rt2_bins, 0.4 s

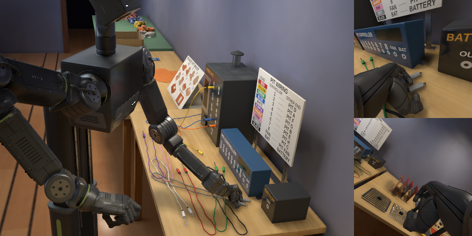R 297 -403 345, 31 14 -94, 85 40 34, 13, tips 14 22 91, 14 58 91, 6 37 62, -9 34 56, -18 33 50. L 529 242 5, 53 -3 -85, -9 -100 -2, 13, tips 14 -21 91, 15 -56 90, 5 -37 62, -8 -34 56, -18 -33 50. Base. Camera 609 -1103 994, -25 87 -42, 95 29 5

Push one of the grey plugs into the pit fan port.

0 129 129 128 128 128 128 213 128 128 128 128 128 128 128 128 128 128 128 128 128 128 128 129 124 128 128 128 128 207 128 128 128 127 127 129 128 128 128 128 128 128 128 128 128 128 128 128
